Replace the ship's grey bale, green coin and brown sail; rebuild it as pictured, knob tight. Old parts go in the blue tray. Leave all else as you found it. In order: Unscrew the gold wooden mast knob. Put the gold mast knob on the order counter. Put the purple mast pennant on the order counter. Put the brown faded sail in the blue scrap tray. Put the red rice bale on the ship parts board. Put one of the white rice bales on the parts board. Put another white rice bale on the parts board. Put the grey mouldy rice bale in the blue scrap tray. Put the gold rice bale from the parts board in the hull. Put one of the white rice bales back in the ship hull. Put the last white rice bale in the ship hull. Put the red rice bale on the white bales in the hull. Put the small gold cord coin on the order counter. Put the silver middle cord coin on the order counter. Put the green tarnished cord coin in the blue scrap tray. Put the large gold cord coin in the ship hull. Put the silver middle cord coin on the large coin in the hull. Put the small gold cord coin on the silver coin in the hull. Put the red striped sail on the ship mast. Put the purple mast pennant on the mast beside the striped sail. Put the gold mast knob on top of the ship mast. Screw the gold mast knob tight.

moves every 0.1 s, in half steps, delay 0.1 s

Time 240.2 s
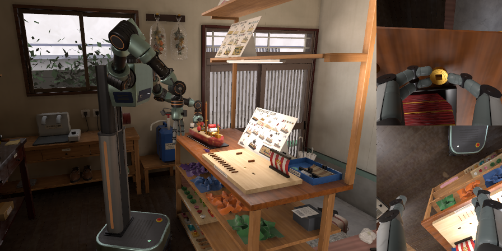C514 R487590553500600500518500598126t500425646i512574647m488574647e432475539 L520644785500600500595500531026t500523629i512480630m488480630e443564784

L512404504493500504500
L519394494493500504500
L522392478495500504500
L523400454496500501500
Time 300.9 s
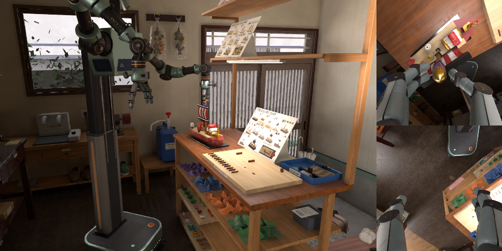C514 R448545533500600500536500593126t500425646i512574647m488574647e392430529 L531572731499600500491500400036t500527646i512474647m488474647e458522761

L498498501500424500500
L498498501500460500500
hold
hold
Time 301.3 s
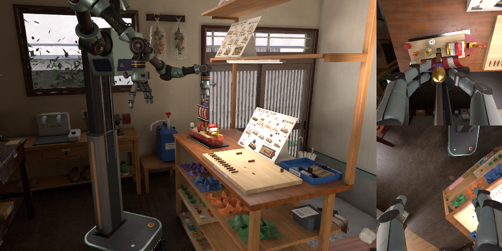C514 R448545533500600500536500593126t500425646i512574647m488574647e392430529 L532572731499600500526500403036t500527646i512474647m488474647e458522760

Lt500497500i500504500m500503500
Lt500495500i500506500m500505500
Lt500495500m500505500
Lt500495500i500506500m500505500
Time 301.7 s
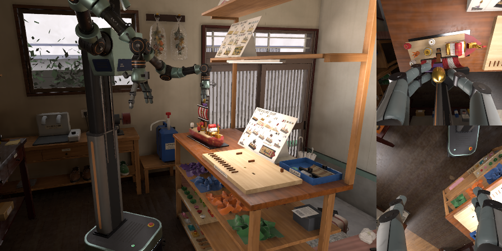C514 R448545533500600500536500593126t500425646i512574647m488574647e392430529 L532572731499600500525500403028t500523646i512478647m488478647e458522760

Lt500495500i500506500m500505500
Lt500495500i500506500m500505500
Lt500495500i500506500m500505500
Lt500499500i500506500m500501500
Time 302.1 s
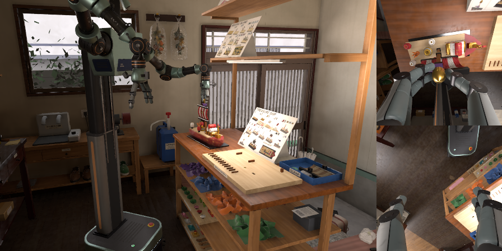C514 R448545533500600500536500593126t500425646i512574647m488574647e392430529 L532572731499600500525500403018t500519646i512485647m488482647e458522760

Li500506499
Lt500497499i500502499m500503499
L496498501500502500500t500491497i500504498m500507498
L496498501500528500500t500487495i500506497m500509497
L496498499502560499500t500489496
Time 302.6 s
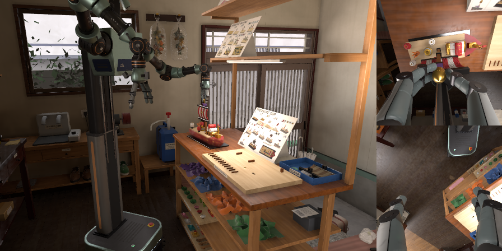C514 R448545533500600500536500593126t500425646i512574647m488574647e392430529 L531572731499600500523500403016t500518646i512487647m488483647e458522761

L496498499500592500500
L496496499500608500500m500509497
L494496502499618498500t500490496i500506498
L494498502499620498500t500488495i500507497m500510496
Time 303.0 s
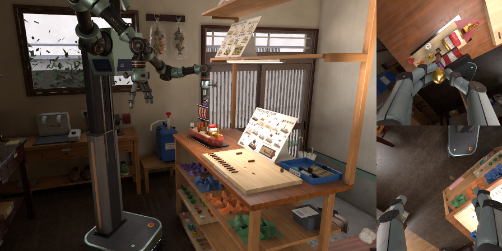C514 R448545533500600500536500593126t500425646i512574647m488574647e392430529 L531572731499600501456500410015t500517645i512488646m488483647e458522761

L495498504500620500500t500487495i500508497m500511496
L497498503500624500500m500512496
L497496503500622500500t500487495
L497496503500620500500
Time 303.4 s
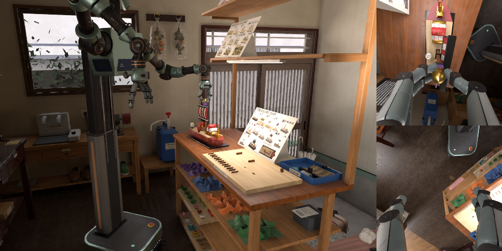C514 R448545533500600500536500593126t500425646i512574647m488574647e392430529 L531573731500600501403500476014t500517645i512489646m488483647e457521762

L496498501500620500500
L498498501500618500500
L498498501500614500500
L499498503500614500500
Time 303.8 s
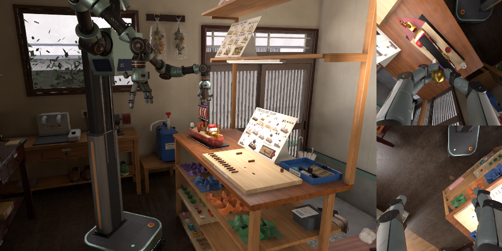C514 R448545533500600500536500593126t500425646i512574647m488574647e392430529 L531573732501600500418500557013t500517645i512490646m488483647e457520762

L499498503500616500500
L499498503500612500500
L500498500500614500500
L500498500500614500500
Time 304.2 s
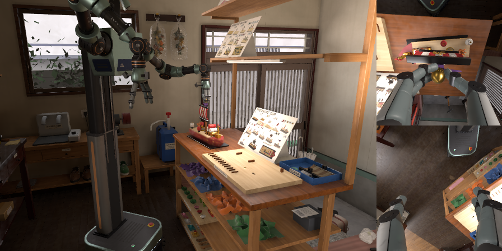C514 R448545533500600500536500593126t500425646i512574647m488574647e392430529 L531573732501600500487500599013t500516645i512490646m488483647e457520762

L499498498500614500500
L497496499500614500500
L497496499500610500500
L499498498500600500500
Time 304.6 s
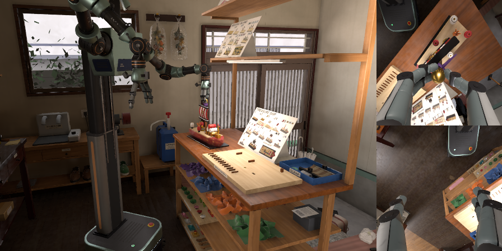C514 R448545533500600500536500593126t500425646i512574647m488574647e392430529 L532573732500600499565501576013t500516645i512490646m488482647e458521761

L499498498499576498500
L497498499499542498500t500489496i500504499
L496496501502514499500t500491497i500502500m500511497
hold
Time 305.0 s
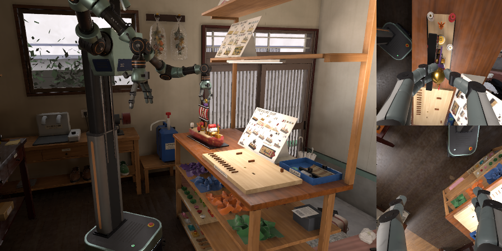C514 R448545533500600500536500593126t500425646i512574647m488574647e392430529 L532573732500600499591500540013t500516645i512490646m488482647e458521761

L496498501500500500500i500503499m500511496
hold
hold
hold
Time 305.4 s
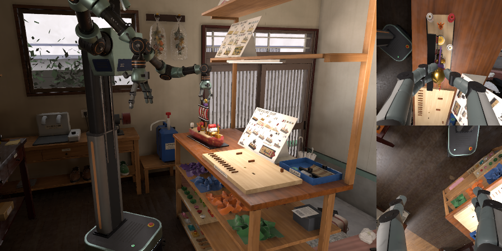C514 R448545533500600500536500593126t500425646i512574647m488574647e392430529 L532573732500600500592500540014t500516645i512489646m488482647e458521761

hold
L496496499
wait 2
Lt500492497i500502499m500509497
Lt500497499i500501500m500504499
Lt500501500i500499500m500499500
Lt500502500i500498500m500498500
Lt500503500i500497500m500497500
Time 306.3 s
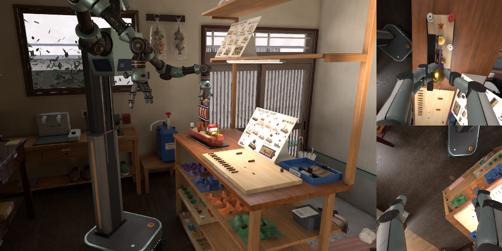C514 R448545533500600500536500593126t500425646i512574647m488574647e392430529 L532572732500600500592500540016t500518646i512489647m488481647e458521761

Lt500504500i500496500m500496500
Lt500509500i500487500m500492499
Lt500507500m500495499
hold
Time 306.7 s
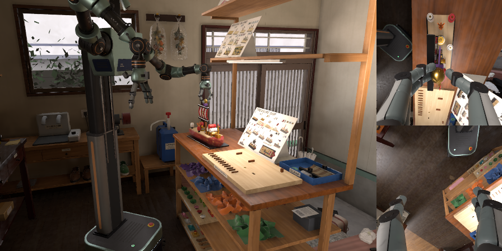C514 R448545533500600500536500593126t500425646i512574647m488574647e392430529 L532572732500600500592500540029t500524646i512481647m488475647e458521761

hold
L498498501500498500500i500498500
L498498501500472500500
L496498501500438500500
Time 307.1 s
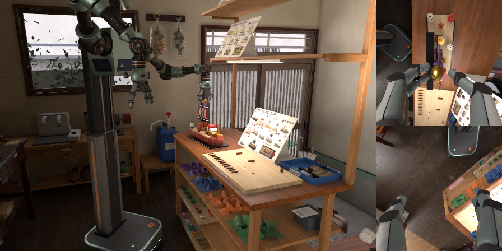C514 R448545533500600500536500593126t500425646i512574647m488574647e392430529 L532572732500600499590500543035t500527646i512475647m488474647e458521761

L494498502500412500500
L494498502500396500500
L496498501500388500500
L496498501500386500500
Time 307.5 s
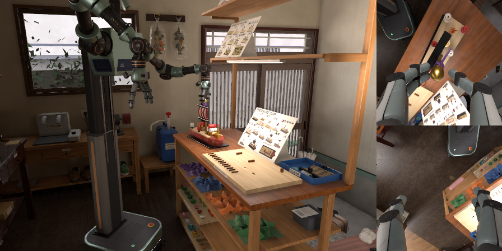C514 R448545533500600500536500593126t500425646i512574647m488574647e392430529 L532572732500600500545500589036t500527646i512474647m488474647e458520762

L494498502500386500500
L494498500500384500500
L496498499500384500500
L496498499500386500500
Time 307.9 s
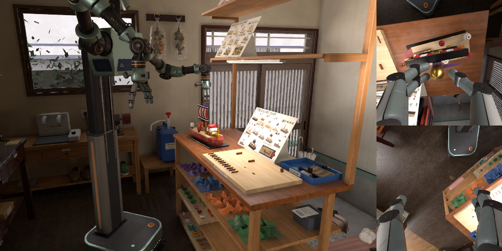C514 R448545533500600500536500593126t500425646i512574647m488574647e392430529 L531572732500600500464500593036t500527646i512474647m488474647e457520762

L496498499500386500500
L495498497500384500500
L495498497500384500500
L495498497500380500500
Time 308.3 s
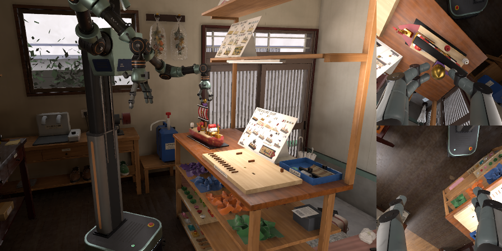C514 R448545533500600500536500593126t500425646i512574647m488574647e392430529 L531572732500600500407500536036t500527646i512474647m488474647e457520762

L497498499500380500500
L497498499500380500500
L497498499500380500500
L497498499500378500500
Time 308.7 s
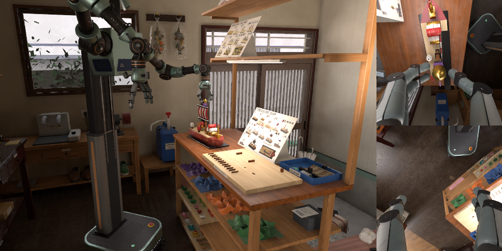C514 R448545533500600500536500593126t500425646i512574647m488574647e392430529 L531573731500600500412500452036t500527646i512474647m488474647e458521762

L499498498500380500500
L499496498500380500500
L500496500500386500500
L500498500502400499500
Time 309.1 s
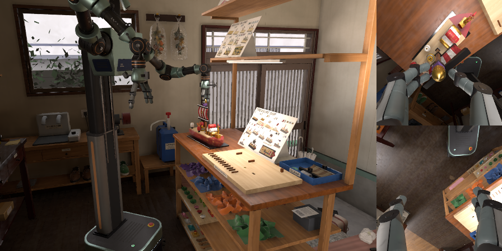C514 R448545533500600500536500593126t500425646i512574647m488574647e392430529 L531572731499600500481500402036t500527646i512474647m488474647e458521761

L498498501502424499500
L498498501500458500500
L498498501500486500500
hold
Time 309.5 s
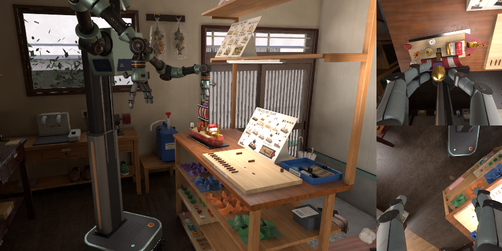C514 R448545533500600500536500593126t500425646i512574647m488574647e392430529 L531572731499600500525500403036t500527646i512474647m488474647e458522760

hold
Lt500494500i500505500m500505500
hold
Li500505500m500505500
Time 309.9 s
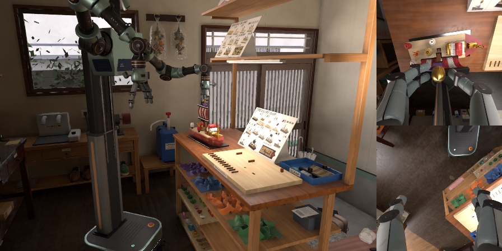C514 R448545533500600500536500593126t500425646i512574647m488574647e392430529 L531572731499600500525501403029t500523646i512477647m488477647e458522760

Lt500494500i500505500m500505500
Lt500495500i500505500m500505500
Lt500495500i500505500m500505500
Lt500499500i500505500m500502500
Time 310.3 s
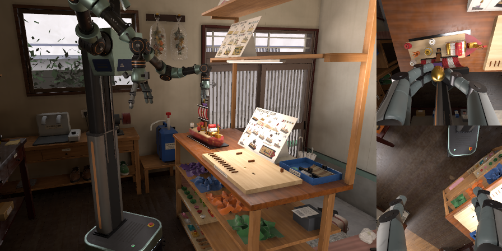C514 R448545533500600500536500593126t500425646i512574647m488574647e392430529 L531572731499600500525501403019t500518646i512482647m488481647e458522760

Lt500497499i500501500
Lt500492497i500504498m500505498
Lt500487495i500507497m500509497
Lt500490496i500506497m500507497
Lt500490496i500506498m500508497
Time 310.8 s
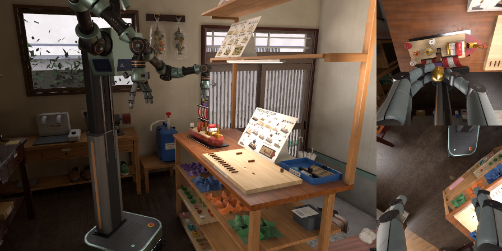C514 R448545533500600500536500593126t500425646i512574647m488574647e392430529 L531572731499600500525501403016t500516645i512484646m488482647e458522760

L496498499499512498500m500509497
L496498499499544498500
L494498502500578500500i500506498
L496498501500602500500t500490496
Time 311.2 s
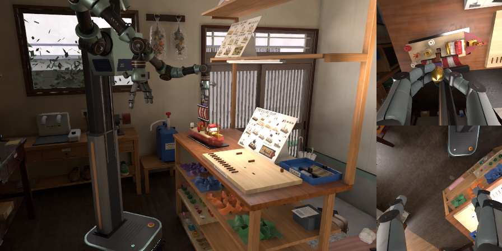C514 R448545533500600500536500593126t500425646i512574647m488574647e392430529 L531573731500600500505500400016t500516645i512484646m488482646e458522761

L496498501500614500500t500489496i500507498m500510497
L496498501500618500500t500488495i500508497m500511496
L494498502500620500500t500487495
L494498502500620500500
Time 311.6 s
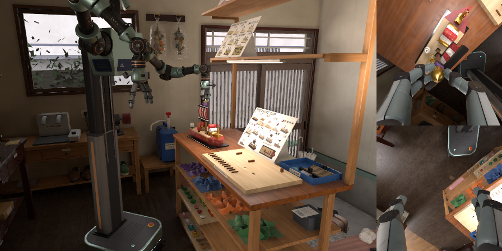C514 R448545533500600500536500593126t500425646i512574647m488574647e392430529 L531573731500600501430500428016t500516645i512484646m488482646e457521761

L497496503500624500500i500508498
L497496503500622500500
L497498503500622500500
L497498503500618500500
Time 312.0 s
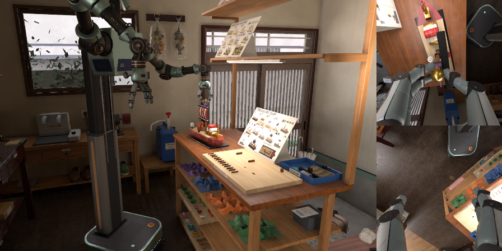C514 R448545533500600500536500593126t500425646i512574647m488574647e392430529 L531573732500600501400500509015t500516645i512484646m488482646e457520762

L498498501500616500500
L498498501500616500500
L498498501500614500500
L499498503500616500500
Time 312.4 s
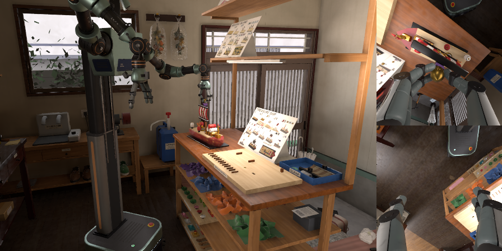C514 R448545533500600500536500593126t500425646i512574647m488574647e392430529 L531573732501600500439500579015t500516645i512484646m488482646e457520763

L501498502500616500500
L500496500500614500500
L500498500500616500500
L499498498500616500500
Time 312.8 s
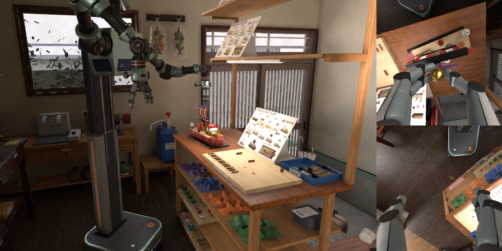C514 R448545533500600500536500593126t500425646i512574647m488574647e392430529 L531573732500600499519500598015t500516645i512484646m488482646e458520762

L497496499500614500500
L497496499500606500500
L497498499500594500500
L497498499499558498500
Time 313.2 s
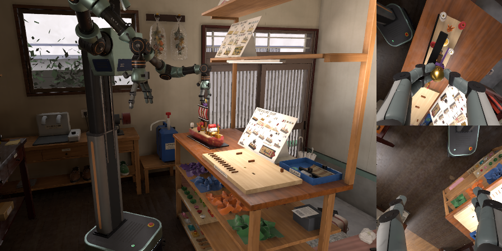C514 R448545533500600500536500593126t500425646i512574647m488574647e392430529 L532573732500600499582501557015t500516645i512484646m488482646e458521761

L497496499499526498500
hold
L497498499500500500500
hold
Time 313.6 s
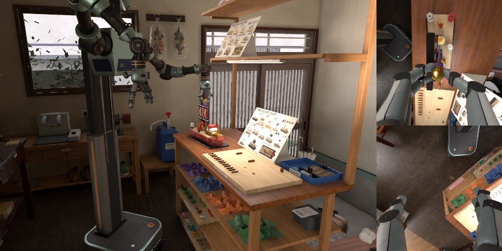C514 R448545533500600500536500593126t500425646i512574647m488574647e392430529 L532573732500600499592500540015t500516645i512484646m488482646e458521761

hold
Lt500490496i500507497m500509497
Lt500496498i500503499m500504499
Lt500501500i500499500m500499500
Lt500502500i500498500m500498500
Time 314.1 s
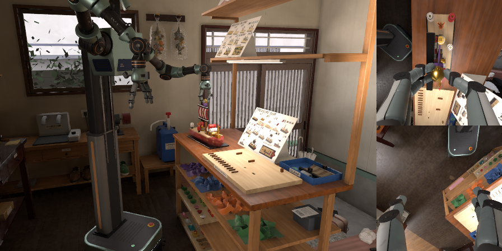C514 R448545533500600500536500593126t500425646i512574647m488574647e392430529 L532573732500600499591500540017t500517645i512484646m488481646e458521761

Lt500503500i500497500m500497500
Lt500504500i500496500m500496500
Lt500509500i500491500m500492500
Lm500494500
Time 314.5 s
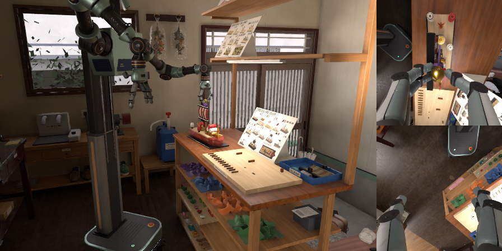C514 R448545533500600500536500593126t500425646i512574647m488574647e392430529 L532573732500600499591500540027t500522645i512479646m488477647e458521761

Li500495500m500497500
hold
L496496501500498500500
L496496501500472500500
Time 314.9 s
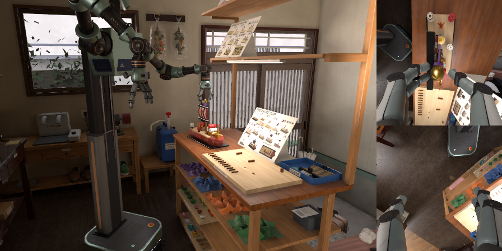C514 R448545533500600500536500593126t500425646i512574647m488574647e392430529 L532573732500600499591500541036t500527645i512474646m488473647e458521761

L496498501500440500500
L497498503500410500500
L497498503500394500500
L494498502500386500500
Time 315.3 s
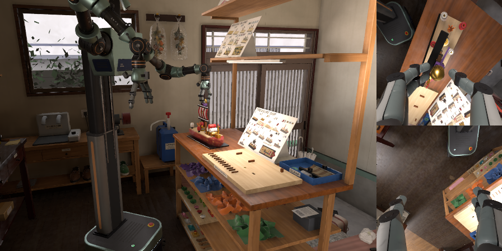C514 R448545533500600500536500593126t500425646i512574647m488574647e392430529 L532573732500600499554500584036t500527645i512474646m488473647e458520762

L494498500500386500500
L494498502500384500500
L496498501500384500500
L496498499500384500500
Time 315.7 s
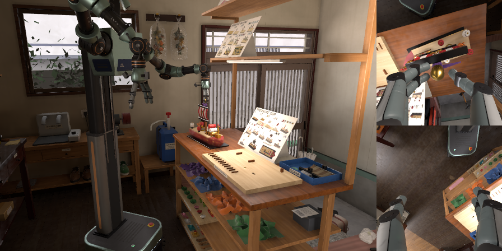C514 R448545533500600500536500593126t500425646i512574647m488574647e392430529 L531573732501600500474500596036t500527645i512474646m488473647e457520763

L495498497500386500500
L493498498500386500500
L496498499500384500500
L496498499500384500500
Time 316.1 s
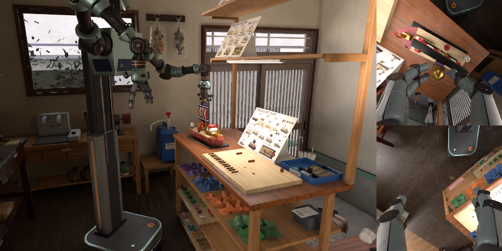C514 R448545533500600500536500593126t500425646i512574647m488574647e392430529 L531573732500600501411500546036t500527645i512474646m488473647e457520762

L497498497498382501500
L497498497500380500500
L497498499500378500500
L497498499500380500500
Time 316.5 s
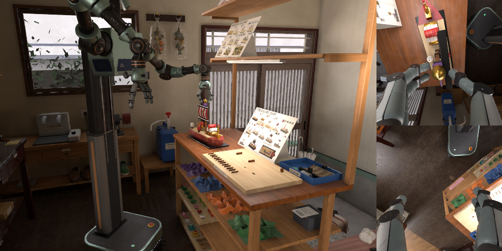C514 R448545533500600500536500593126t500425646i512574647m488574647e392430529 L531573731500600500408500462036t500527645i512474646m488473647e457521762

L497498499500380500500
L499498498500378500500
L500498500500380500500
L500498500500384500500
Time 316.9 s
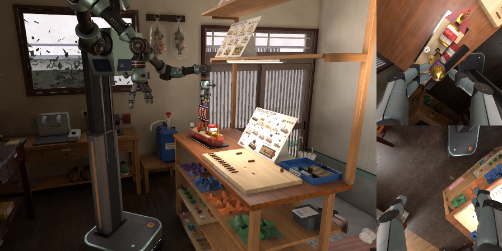C514 R448545533500600500536500593126t500425646i512574647m488574647e392430529 L531573731499600500470500405036t500527645i512474646m488473647e458522761

L500498500502398499500
L498498501502424499500
L497498499500458500500
hold
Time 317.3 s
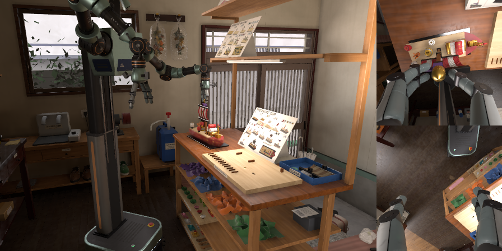C514 R448545533500600500536500593126t500425646i512574647m488574647e392430529 L531573731499600500525500403036t500527645i512474646m488473647e458522760

hold
hold
Lt500495500i500505500m500505500
hold
Lt500495500m500505500
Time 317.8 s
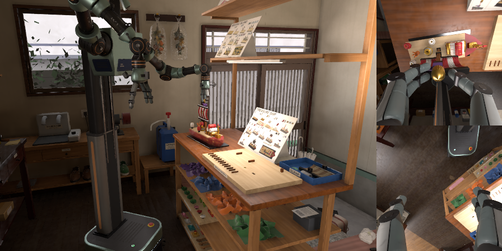C514 R448545533500600500536500593126t500425646i512574647m488574647e392430529 L531573731499600500525500403030t500524645i512477646m488476647e458522760

Lt500495500i500505500m500505500
Lt500495500i500505500m500505500
Lt500495500m500505500
Lt500495500i500505500m500505500
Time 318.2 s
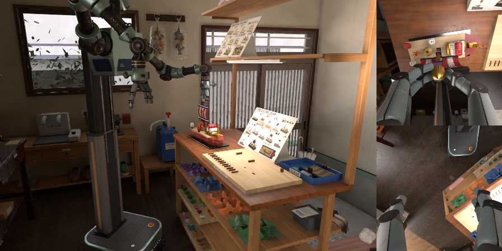C514 R448545533500600500536500593126t500425646i512574647m488574647e392430529 L531573731499600500525500403019t500518645i512482647m488482647e458522760

Lt500501500i500505500m500505500
Lt500498499i500502499m500502499
Lt500492497i500504498m500505498
L496498501499512498500t500486495i500506497m500507497
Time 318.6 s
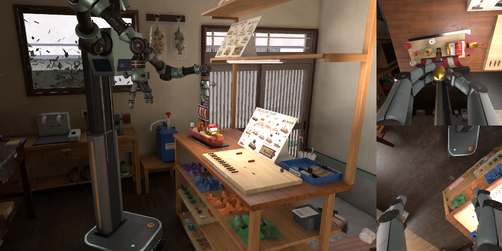C514 R448545533500600500536500593126t500425646i512574647m488574647e392430529 L531573731499600500525500403017t500518645i512484646m488484647e458522760

L496498501499544498500t500486495i500508497m500508497
L499496503500576500500t500487495i500509497m500510497
L499496503500600500500
L496498501500610500500m500510496
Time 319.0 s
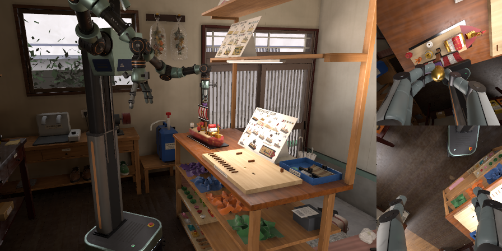C514 R448545533500600500536500593126t500425646i512574647m488574647e392430529 L531573731499600500477500403015t500516645i512484646m488484647e458522761

L496498501500614500500
L497498503500618500500
L497498505499618498500
L497498505499616498500
